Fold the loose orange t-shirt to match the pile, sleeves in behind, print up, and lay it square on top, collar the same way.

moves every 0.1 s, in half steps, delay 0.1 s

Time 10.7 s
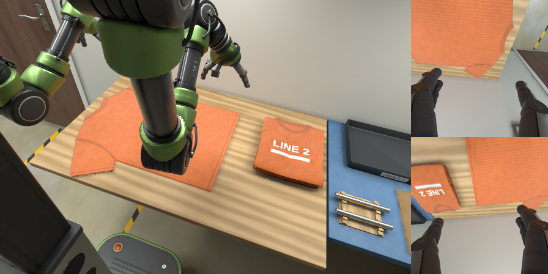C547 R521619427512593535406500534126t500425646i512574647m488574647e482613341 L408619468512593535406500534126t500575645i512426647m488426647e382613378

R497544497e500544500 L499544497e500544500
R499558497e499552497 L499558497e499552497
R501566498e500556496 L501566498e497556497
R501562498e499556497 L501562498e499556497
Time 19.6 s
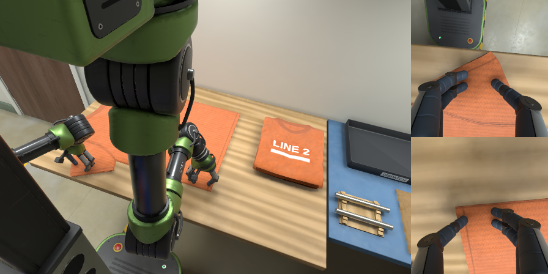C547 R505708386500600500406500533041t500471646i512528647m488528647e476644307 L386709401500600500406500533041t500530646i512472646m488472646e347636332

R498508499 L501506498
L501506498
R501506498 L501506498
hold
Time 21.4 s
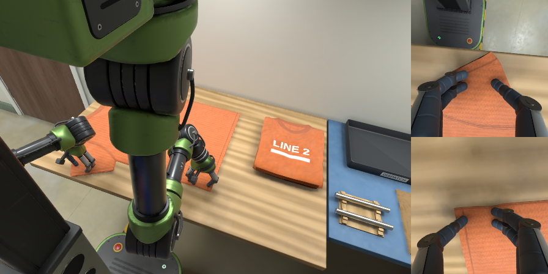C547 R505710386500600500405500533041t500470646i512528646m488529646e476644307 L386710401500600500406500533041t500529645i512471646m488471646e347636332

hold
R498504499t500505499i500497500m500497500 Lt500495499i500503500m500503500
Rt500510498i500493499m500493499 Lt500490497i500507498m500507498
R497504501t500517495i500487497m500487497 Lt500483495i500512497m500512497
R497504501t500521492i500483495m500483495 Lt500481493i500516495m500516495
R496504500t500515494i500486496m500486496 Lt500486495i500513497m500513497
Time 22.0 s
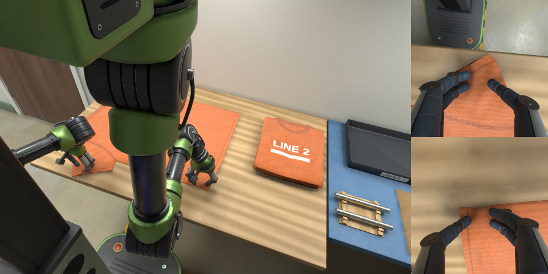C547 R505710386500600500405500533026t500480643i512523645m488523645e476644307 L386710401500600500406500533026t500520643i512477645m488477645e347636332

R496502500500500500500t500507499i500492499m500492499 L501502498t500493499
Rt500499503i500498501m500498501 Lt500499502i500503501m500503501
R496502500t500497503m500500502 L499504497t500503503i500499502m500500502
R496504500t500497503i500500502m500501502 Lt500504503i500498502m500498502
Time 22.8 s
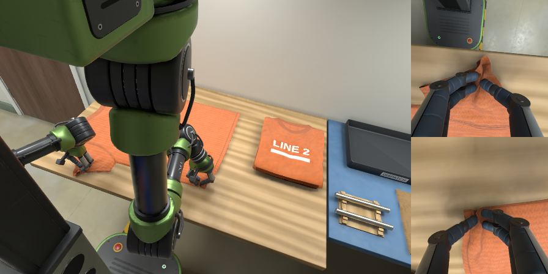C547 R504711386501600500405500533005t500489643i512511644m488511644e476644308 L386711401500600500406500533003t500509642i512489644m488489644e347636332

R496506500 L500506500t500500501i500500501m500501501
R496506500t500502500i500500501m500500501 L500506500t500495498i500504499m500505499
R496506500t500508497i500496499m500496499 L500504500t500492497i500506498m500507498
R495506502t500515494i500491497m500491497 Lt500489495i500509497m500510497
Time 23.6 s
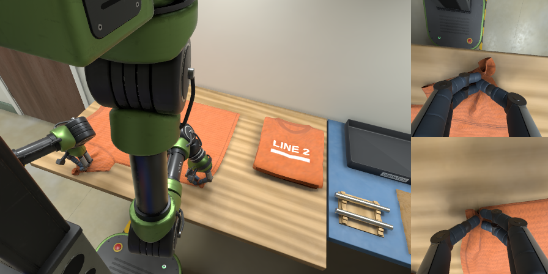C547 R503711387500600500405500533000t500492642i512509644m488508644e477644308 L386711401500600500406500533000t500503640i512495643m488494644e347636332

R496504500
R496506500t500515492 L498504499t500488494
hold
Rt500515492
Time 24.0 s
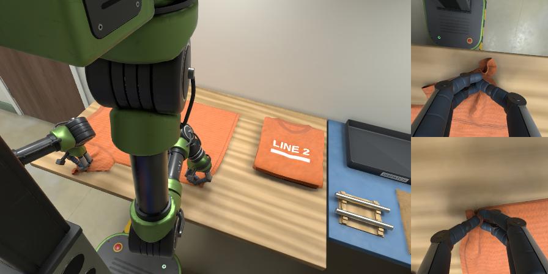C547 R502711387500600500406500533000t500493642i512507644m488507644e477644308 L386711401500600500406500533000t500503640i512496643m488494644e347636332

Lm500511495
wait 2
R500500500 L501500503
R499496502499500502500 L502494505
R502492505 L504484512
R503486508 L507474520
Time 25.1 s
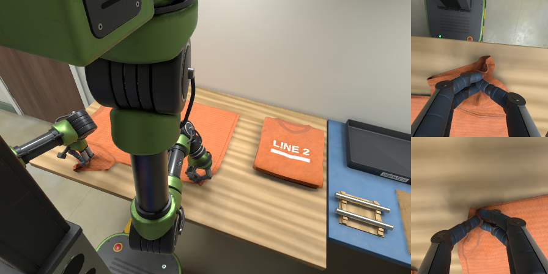C547 R502708389500600500405500533000t500493642i512508644m488507644e477644310 L387706405500600500406500534000t500503641i512496644m488495643e350637333

R506476517500496500500 L514454540500506500500
R506476517500494500500 L514454540500508500500
R507476516500494500500 L514456540500510500500t500487493
R507478516500494500500 L514456540502510501500
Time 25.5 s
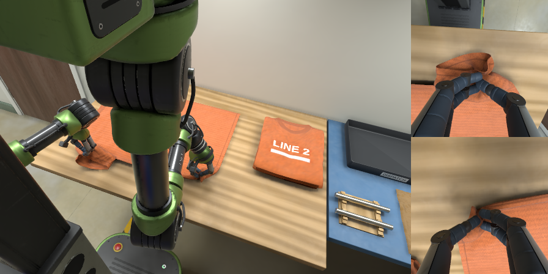C547 R504704392500600499405500530000t500493642i512508644m488507644e477645312 L390698412500600500407500537000t500503641i512496644m488495644e355640337

R508478518500494500500 L514458540502510501500
R508478518500492500500 L513460537500512500500i500510495m500512495
R508480518501492498500 L514462540500512500500
R507480516501492498500 L514464540500512500500
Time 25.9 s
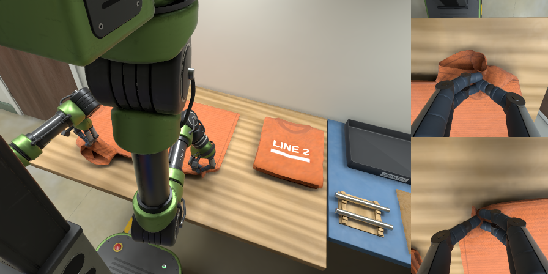C547 R505701395499600499404500527000t500493642i512508644m488507644e477645315 L392692418500600500409500542000t500502641i512496644m488495644e359641341

R507482516500492500500 L514466540500512500500
R506482517500492500500 L513468537500512500500i500511495
R507484516 L512472535502510501500
R506488513500496500500 L510476530502508501500
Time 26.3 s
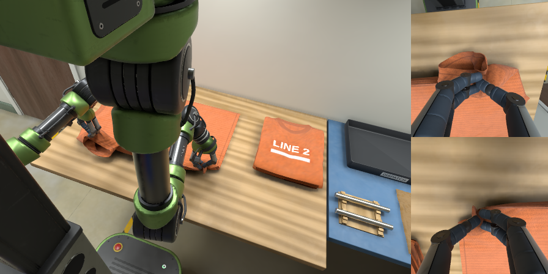C547 R506698398500600499403500522000t500493642i512508644m488507644e477645317 L394686425500600500413500548000t500503641i512496644m488495644e363643345

R503492508500496500500 L508484523500506500500t500486493
R502494505 L505490515500504500500
L503494508
Lt500486492m500513494
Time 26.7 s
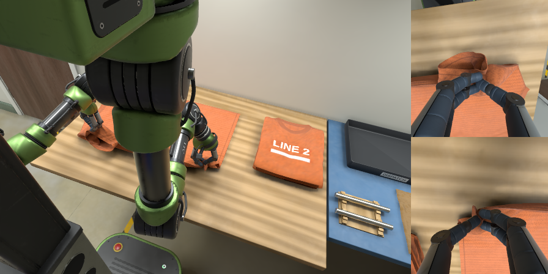C547 R507696400500600499402500520000t500493642i512508644m488507644e478645319 L396683429500600500414500552000t500502642i512496644m488495644e366644349

hold
Li500512494
hold
hold
hold
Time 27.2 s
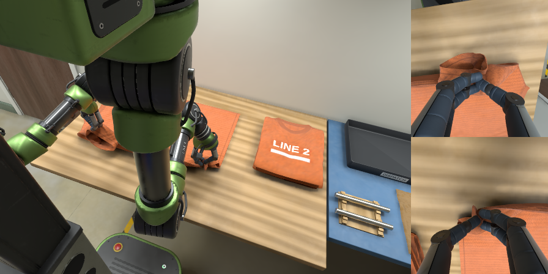C547 R507696400500600499402500520000t500493642i512508644m488507644e478645319 L396683430500600500415500552000t500502642i512496644m488495644e366644350

R498498499499500502500
hold
hold
hold
hold
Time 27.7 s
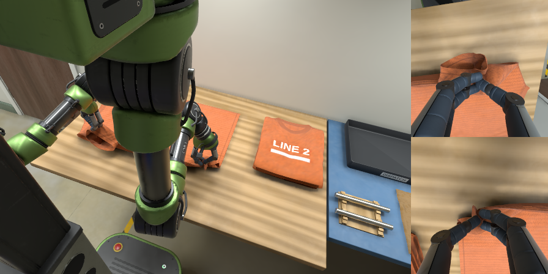C547 R507696400499600499402499520000t500493642i512508644m488507644e478645319 L396683430500600500415500552000t500502642i512496644m488495644e366644350

R501496498 L500494500
R500492500498498499500 L501490503501502498500
R503490503 L503486508501504498500
R503490508496498500500 L505486515500506500500
R504490510495496502500 L509484525500506500500
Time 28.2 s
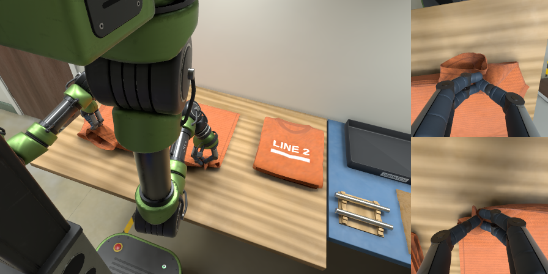C547 R507695401499600498402499519000t500493642i512508644m488507644e478645320 L396682431500600500415500553000t500502642i512496644m488495644e366644350

R506492513492496503500 L511484532500506500500
R506492517490496504500 L513484537497506501500
R507492520487496506500 L516486541497506501500
R507494520483498506500 L515488543495504502500
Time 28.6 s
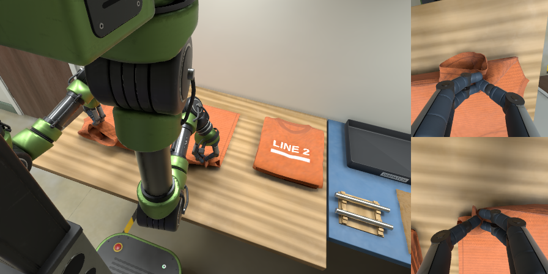C547 R508694403498600494402499517000t500493642i512508644m488507644e478646324 L398680435500600499417500556000t500502642i512496644m488495644e369645354

R509494521483498506500 L516492545493504501500
R509496521480498507500 L516494545490502503500
R509498521480498507500 L516498545490502504500
R509500521480500507500 L515502545487500506500
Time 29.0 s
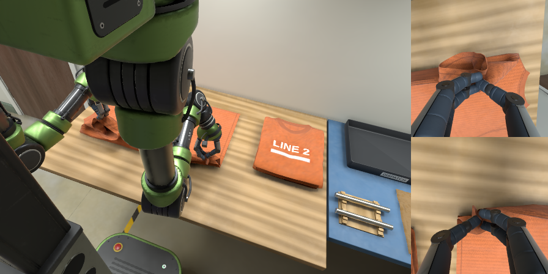C547 R509693406494599485401497516000t500493642i512508644m488507644e480645333 L400678443499600496418502558000t500502642i512496644m488495644e374646363

R509502521480500507500 L515506545487500506500
R507504520477500508500 L515510545485500505500
R507504520477500508500 L516514545485500505500
R507506520477500508500 L516516545485500505500
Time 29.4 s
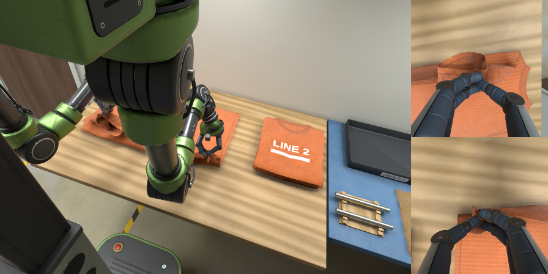C547 R510694409490596473401495516000t500493642i512508644m488507644e482644343 L403679450496599488418504557000t500502642i512496644m488495644e380645373

R508508523477500508500i500488494 L516520545485500505500
R508510523477500508500 L515522545485500505500
R509512521480500507500 L515526545485500505500
R507514520480500507500 L516528545487500506500
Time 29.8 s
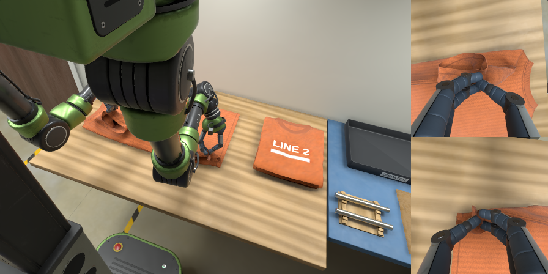C547 R511695413486591461402492517000t500494642i512508644m488507644e484642353 L406683457493598479418506557000t500502642i512496644m488495645e385643383

R507514520481500505500 L517532543487500506500
R507514520483500506500 L515532543488500504500
R508514518485500505500 L514532540490500504500
R507514516488500504500 L512530535492500503500
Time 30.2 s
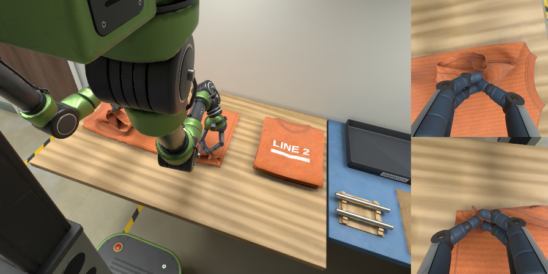C547 R513698416483585451402491518000t500494642i512508644m488507644e487638363 L408688465490595471418508556000t500502642i512496644m488495645e390640393

R506512511490500503500 L510524528
R503508508 L507518520497500501500
R501504503497500503500 L506512513
hold
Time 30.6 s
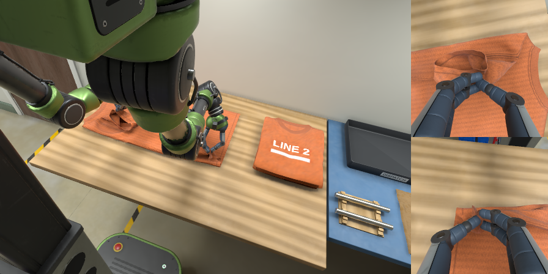C547 R514700419481582445402490519000t500494642i512508644m488507644e488634369 L410692470489594468418509556000t500502642i512496644m488495645e393636400

R500500500
hold
hold
hold
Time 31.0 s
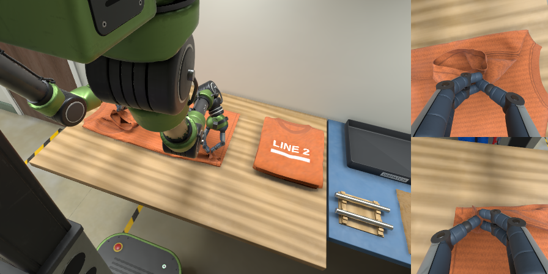C547 R514700419480581445402489519000t500494642i512508644m488507644e489634371 L410693471489594467418509556000t500502642i512496644m488495645e393636401

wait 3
L500500500
R501500498 L501504503
R502504501497498501500 L501510507
R505506504 L504516512
R506508507497496503500 L505522519498500499500
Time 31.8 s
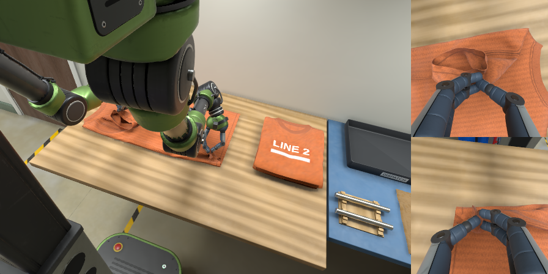C547 R514701419480581444402489519000t500494642i512508644m488507644e489634371 L411694472489594467418509556000t500502642i512496644m488495645e394635402

R505510509496496505500 L506526522
R505510509494496504500 L507530525
R506512507494496504500 L509530525
R507510509496496505500 L509530525
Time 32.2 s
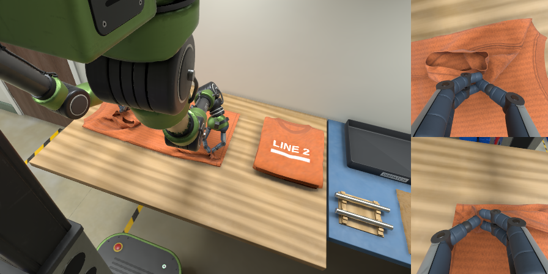C547 R515702421480579442402487517000t500494642i512508644m488507644e490631375 L412699475489593466418510556000t500502642i512496644m488495645e395633406

R508512507496496505500 L507530525
R507510509496496505500 L508526523500498500500
R505508504 L507524520
R503506503 L505516515
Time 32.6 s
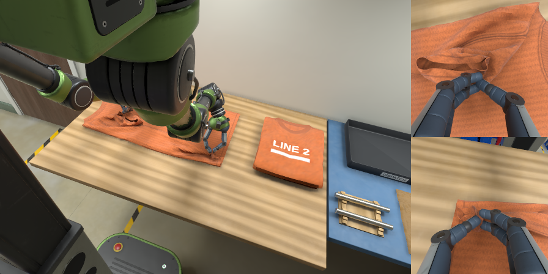C547 R516704422479576439402485515000t500494642i512508644m488507644e491628380 L413704480489593466418510556000t500502642i512496644m488495645e398629412

R502504501499498502500 L503512510
hold
hold
hold
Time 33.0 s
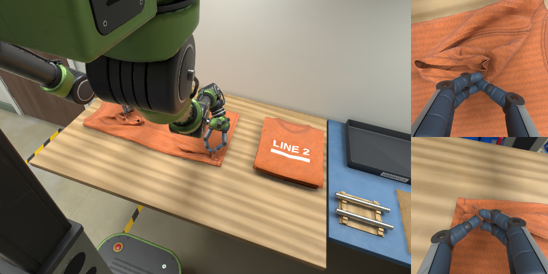C547 R516705423479576438402484514000t500494642i512508644m488507644e492626382 L414706482489593466417510555000t500502642i512496644m488495645e399626416

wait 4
R500496496 L498496495
hold
hold
hold
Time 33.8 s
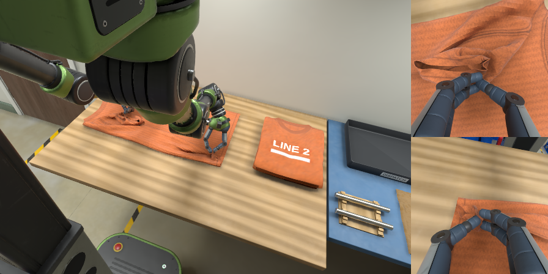C547 R516705423479576438402484514000t500494642i512508644m488507644e492626382 L414706481489593466417510555000t500502642i512496644m488495645e399626415

hold
L500498500
Rt500513493i500489495m500490496 Lt500487493i500510495m500512494
Rt500506498i500494498m500495499 Lt500495497i500504498m500505497
Rt500496502i500503501m500503502 L499498497t500507502i500494501m500495501
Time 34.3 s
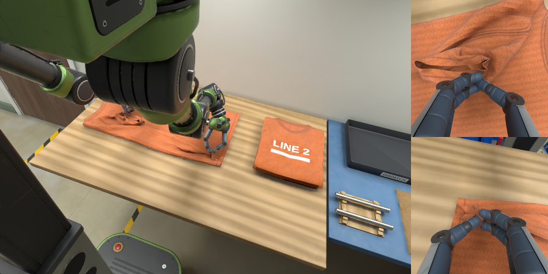C547 R516705423479576438402484514000t500494642i512508644m488507644e492626382 L414706482489593466417510555000t500502642i512496644m488495645e399626416

Rt500491503i500506502m500507502 Lt500513504i500489503m500490503
Rt500491503i500507502m500508502 Lm500491502
Lt500508502
Rt500498501i500502501m500502501
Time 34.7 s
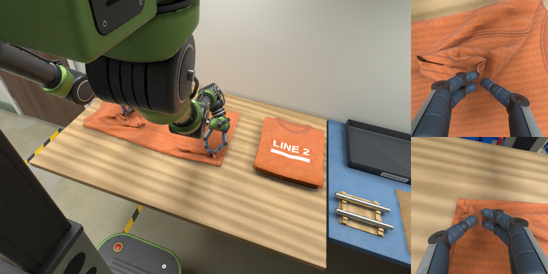C547 R516705423479576438402484514011t500485645i512514646m488514646e492626382 L414706481489593466417510555009t500513645i512487647m488487646e399626416

Li500499500
Rt500494500i500506500m500506500 Lt500507500i500494500m500494500
Li500493500m500493500
hold
Lm500497500
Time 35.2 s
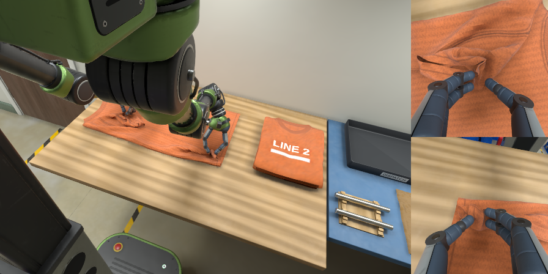C547 R516705423479576438402484514021t500480646i512519647m488518647e492626382 L414706481489593466417510555021t500520645i512482647m488482646e399626416

hold
hold
Rt500494500i500506500m500506500 Lt500507500i500494500m500494500
Rt500493500i500507500m500507500
hold
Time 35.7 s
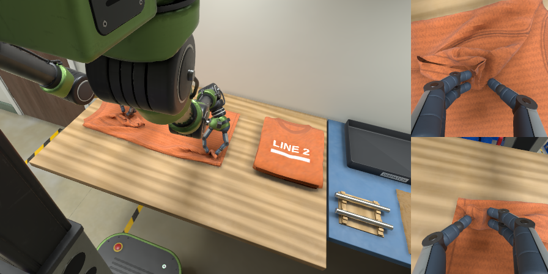C547 R516705423479576438402484514031t500475646i512523647m488523647e492626382 L414706481489593466417510555032t500525645i512476647m488476647e399626415

hold
hold
Lm500499500
Rt500495500i500505500m500505500 Lt500505500i500494500m500494500
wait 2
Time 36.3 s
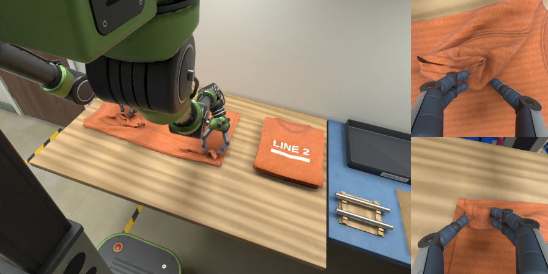C547 R516705423479576438402484514041t500470646i512528647m488528647e492626382 L414706481489593466417510555041t500530645i512472647m488472647e399626416

hold
Rt500497500i500504500m500504500 Lt500503500i500497500m500497500
Rt500497500m500503500 Lt500503500m500497500
hold
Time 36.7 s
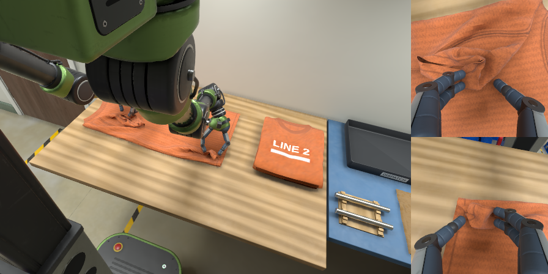C547 R516705423479576438402484514051t500466646i512533647m488533647e492626382 L414706481489593466417510555051t500534645i512467647m488467647e399626416

hold
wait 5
R500496500501500498500 L500494500
R501490503505502498500 L500490500503500499500
R503482508510502496500 L501482503507498499500
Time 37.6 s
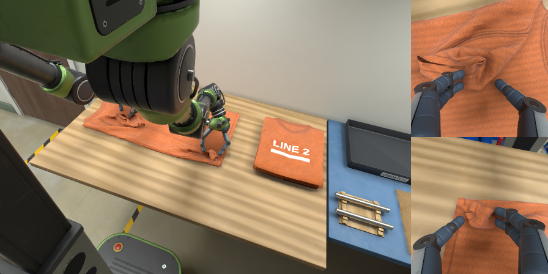C547 R516705423479576438402484514054t500464646i512535647m488535647e492626382 L414706481489593466417510555054t500536645i512465647m488465647e399626416

R504472510517502494500 L500474504512498498500
R507462516525502491500 L503462508517496496500
R507454520531504487500 L503452508519496495500
R507448525534504485500 L504446510520494493500
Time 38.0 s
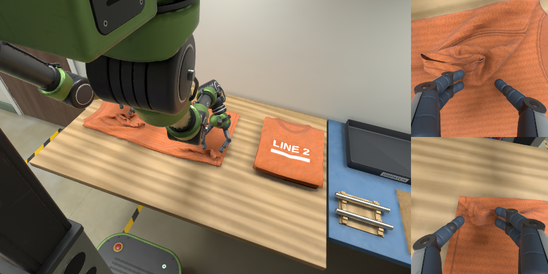C547 R517702425481581445402486514054t500464646i512535647m488535647e491630377 L414702483490595471417508555054t500536645i512465647m488465647e398628413

R507446525536504486500 L504446512522494494500
R509446525536504486500 L505446515522494494500
R509444525536504484500 L505446515522494494500
R509444527536504484500 L505444515522494494500
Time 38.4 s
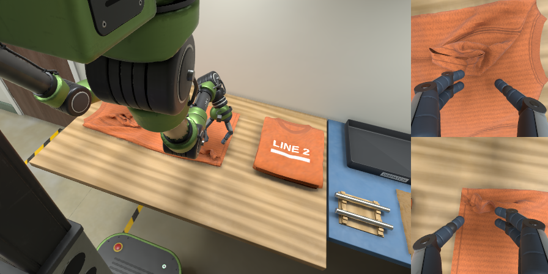C547 R519694430486592462401491514054t500464645i512535647m488535647e489635369 L415694485494598482415505553054t500536645i512465647m488465647e396632408

R509446525536504486500 L506446513522494494500
R507452525533504487500 L504452510519494495500
R505460519528504490500 L503460508517494496500
R505470515521502491500 L502470505512496496500
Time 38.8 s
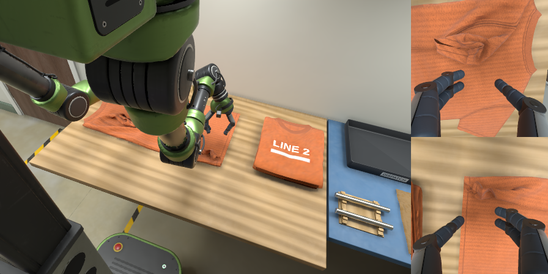C547 R521686435493598481401496515054t500464646i512535647m488535647e487637363 L416686488498600494414502551054t500536645i512465647m488465647e395634404

R503480510513502494500 L502478505
hold
hold
L500496500502500501500
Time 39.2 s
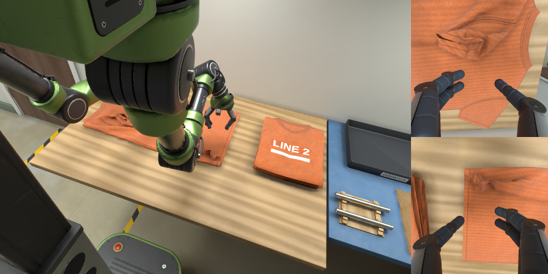C547 R521682437497600491401498516054t500464646i512535647m488535647e487638362 L417682489500600499413500549054t500536645i512465647m488465647e394634403

hold
hold
hold
R499500493t500501500i500499500m500499500 L499500493t500499500i500501500m500501500
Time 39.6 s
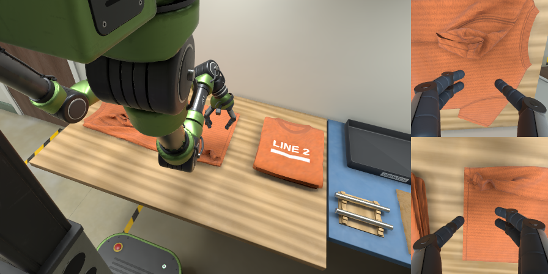C547 R521682437497600491401499516054t500464646i512535647m488535647e487638362 L417682489499600500413500549054t500536645i512465647m488465647e394634403

R497502486t500507499i500494499m500495499 L496502488t500493499i500506499m500505499
R494506476t500503500i500496500m500497500 L494506476t500497500i500504500m500503500
R493510465t500506499i500495499m500495499 L491510464t500494499i500505499m500505499
R489514452t500514497i500489498m500489498 L488516450t500487497i500511498m500511498
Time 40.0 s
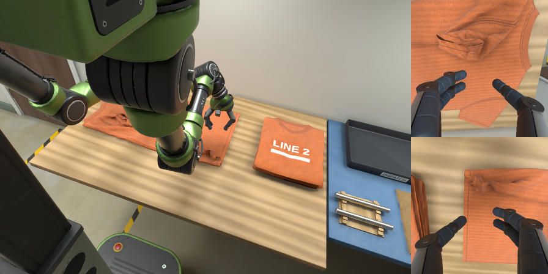C547 R521682435497600491401499516046t500468645i512531647m488531646e486639360 L416682488499600500413500549046t500532645i512469647m488468646e394635402

R486518443503500499500t500503500i500498500m500498500 L486518443t500497500i500503500m500502500
R486520438t500496501i500502501m500502501 L484520438t500504501i500497500m500498501
R485520436 L484520438501498498500t500507502i500495501
R485520436 L484522438
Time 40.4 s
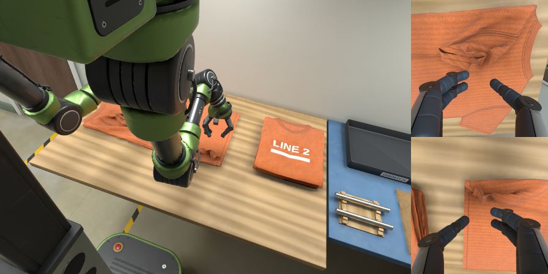C547 R519685427497600492401499516040t500472645i512528646m488528646e484642352 L414685479500600500413500549040t500529645i512472646m488471646e391639395

R487522437 L484522438
R486520443 L486520443i500499500
R488518448 L488516448
R490512460 L490512460
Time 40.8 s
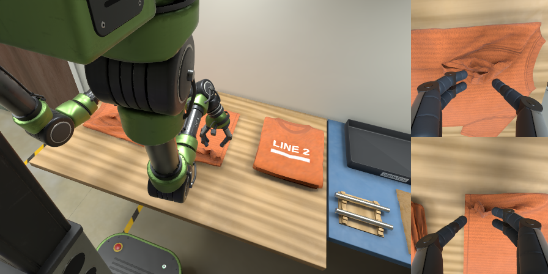C547 R517689417498600492401499516043t500469645i512530647m488530646e482644342 L412689469500600500412500548044t500531645i512470646m488470646e387642386

R494508472 L492508471
R496504483
hold
R499500497500498500500 L499500497
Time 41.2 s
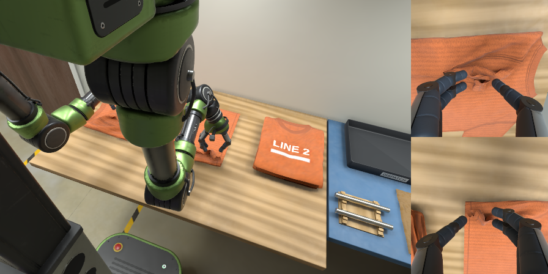C547 R516690413498600492401499516043t500469645i512530647m488530646e481645336 L411690465500600500412500548044t500531645i512470646m488470646e385643381

hold
hold
hold
R499500497 L500500496t500501500
R498502495i500499500 L500502494499502502500t500502500i500498500m500498500
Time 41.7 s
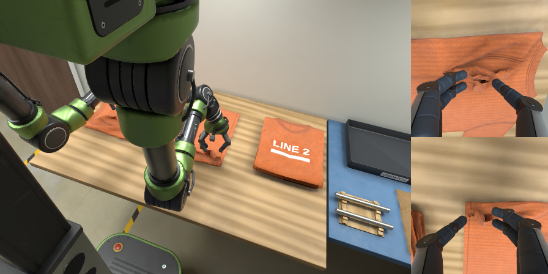C547 R516690413498600492401499515043t500469645i512530647m488530646e481645336 L411690465500600500412500548044t500531645i512470646m488470646e384644381

R494504493t500504499i500496499m500497499 L502506490t500502500
R493508491t500503500i500497500m500497500 L503508486t500504500i500496500m500496500
R490512487502502501500t500505499i500496499m500496499 L505512483500502500500
R489516485t500502501i500497501m500498501 L507516477t500504500i500496500m500496500
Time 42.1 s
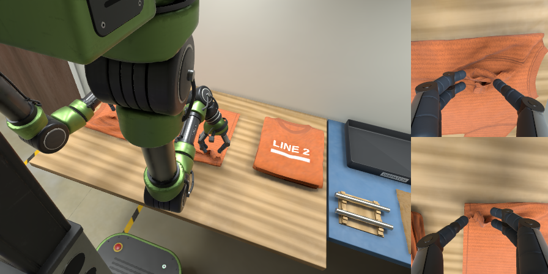C547 R515691412498600492401499515038t500472645i512527646m488527646e481645335 L411691464499600500413500549049t500534645i512467646m488468646e384644380

R486520481503500499500t500503500i500497500m500498500 L507520473t500504500i500495500m500495500
R484522481503500499500t500508498i500493498m500493499 L507524471500504500500t500504500
R484524481503500499500t500501500i500499500m500499500 L507526471t500505500i500494500m500494500
R484526481503500499500t500505499i500495499m500495499 L509528473i500496500m500496500
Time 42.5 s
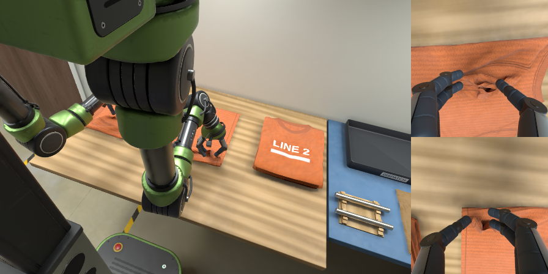C547 R513695409498600493401499516028t500478644i512522646m488523646e480645332 L413695460499600500414500550059t500538645i512463646m488463646e383644377

R487526484t500500501i500500501m500499501 L508528475500502500500t500506500i500494500m500494500
R488526487503500499500t500502500i500498500m500498500 L506526479t500504500i500496500m500496500
R492524488t500499501i500500501m500499501 L506524485501502498500t500505500i500495500m500495500
R495522491t500502500i500498500m500498500 L504524489
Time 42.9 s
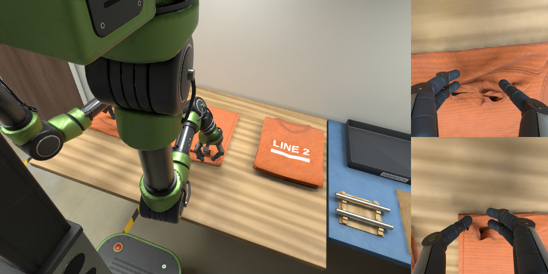C547 R511699407498600495401499516025t500479645i512521646m488521646e479646328 L414699456499600500414499551070t500544645i512457646m488457646e382645375

R497520497t500499500i500501500m500501500 L503522493t500505500i500495500m500495500
R500520500t500499500i500501500m500501500 L501522496
R501518503 L502520501t500504500i500496500m500496500
R503516503 L502520505t500503500i500497500m500497500
